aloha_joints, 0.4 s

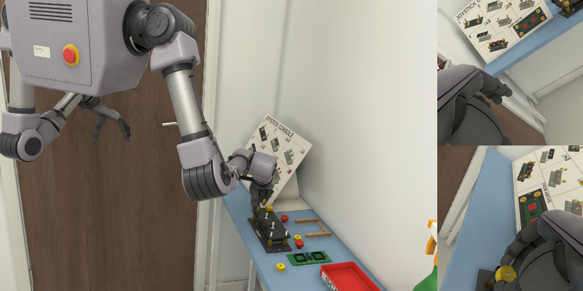R joints -18 25 103 32 -48 -16, 376 -372 864, 0 -2 -100, 96 30 0, 17, tips 16 31 123, 22 63 125, 5 63 125, -12 42 57, -27 38 53. L joints -17 -2 139 25 -94 -39, 320 189 1019, 0 0 -100, -70 72 0, 96, tips 15 12 123, 26 -105 124, 5 -106 125, -16 -106 122, -40 -102 103. Torso joints 615. Base. Camera -721 -684 1484, 87 37 -34, 41 -91 6
[-0.303, -0.027, 2.430, 0.433, -1.644, -0.673, 1.00, 0.015, 0.012, 0.123, 0.026, -0.105, 0.124, 0.005, -0.106, 0.125, -0.016, -0.106, 0.122, -0.040, -0.102, 0.103, -0.316, 0.433, 1.794, 0.561, -0.831, -0.277, 0.17, 0.016, 0.031, 0.123, 0.022, 0.063, 0.125, 0.005, 0.063, 0.125, -0.012, 0.042, 0.057, -0.027, 0.038, 0.053, 0.615, 0.000, 0.000, 0.000]

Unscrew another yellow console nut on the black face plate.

[-0.303, -0.025, 2.430, 0.433, -1.645, -0.672, 1.00, 0.015, 0.012, 0.123, 0.026, -0.105, 0.124, 0.005, -0.106, 0.125, -0.016, -0.106, 0.122, -0.040, -0.102, 0.103, -0.090, 0.570, 1.583, 1.184, -1.263, -1.286, 0.02, 0.017, 0.048, 0.118, 0.021, 0.055, 0.122, 0.005, 0.055, 0.122, -0.012, 0.042, 0.056, -0.027, 0.039, 0.052, 0.615, 0.000, 0.000, 0.000]
